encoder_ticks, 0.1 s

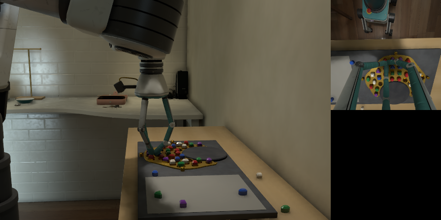R joints 78 9 -97 118 73 -89 43, 381 130 36, 0 0 -100, 40 92 0, 0, tips 0 -1 197, 5 5 200, -6 5 199. Torso joints 336. Base. Camera 469 -741 301, -6 98 -17, 100 6 0
2937,2156,945,3388,2876,1037,2534,0,0,-1,197,5,5,200,-6,5,199,336,0,0,2048

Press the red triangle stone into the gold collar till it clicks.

2942,2157,952,3392,2887,1032,2536,0,0,2,197,-5,-3,196,2,-1,196,336,0,0,2048
